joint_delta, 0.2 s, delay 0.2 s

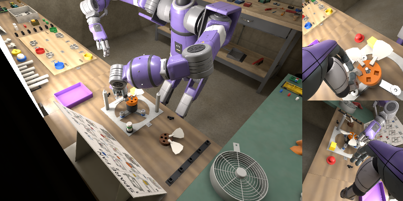R joints 141 87 -122 122 116 -61 -46, 362 -259 194, 0 0 -100, 28 96 0, 70, tips 15 4 125, 24 89 125, 6 89 125, -10 40 66. L joints 113 25 -111 84 125 -59 -58, 453 25 92, -11 18 -98, 26 96 15, 0, tips 17 -35 106, 19 -54 108, 6 -44 67, -10 -41 60. Torso joints 472. Base. Camera 841 566 727, -52 -49 -70, -72 70 4

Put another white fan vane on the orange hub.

R498499498499500502499501t500500500i500500500m500501500r500500499 L450610543588507614391500t501496498i501503498m500500500r500500500 T501 B500500500
